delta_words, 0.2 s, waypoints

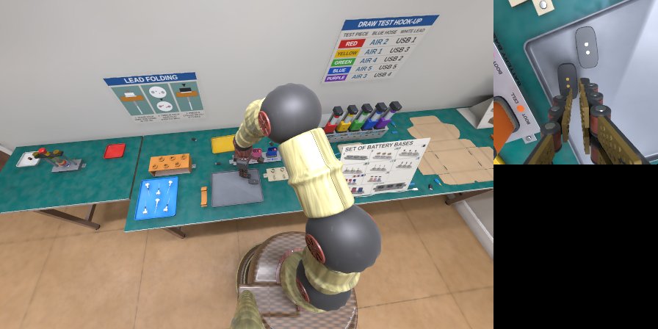R -12 868 461, 0 100 1, -20 1 -98, 9. Base. Camera 930, 0 86 51, 100 0 0

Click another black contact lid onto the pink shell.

R right 1 down 1 ccw 1 open 31 B501501500
